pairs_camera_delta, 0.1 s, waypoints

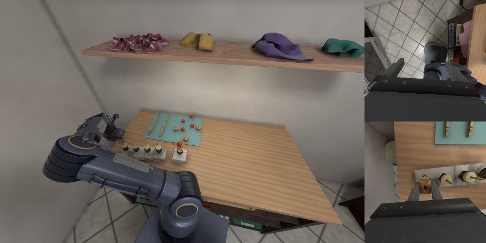R -388 117 770, 2 53 85, 100 6 -6, 27. L -466 301 105, 0 73 69, 44 -62 65, 110. Base. Head -64 43. Camera 1576, 0 -73 -69

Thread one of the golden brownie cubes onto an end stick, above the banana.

R: position x=-2 y=+21 z=+22 rotation rx=-0.2 ry=+0.0 rz=+0.0 grip=-2 | L: position x=+0 y=+0 z=+0 rotation rx=+0.0 ry=+0.0 rz=+0.0 | base forward=+0 left=+0 turn_left=+0.0 | head pan=+0.3 tilt=+0.0
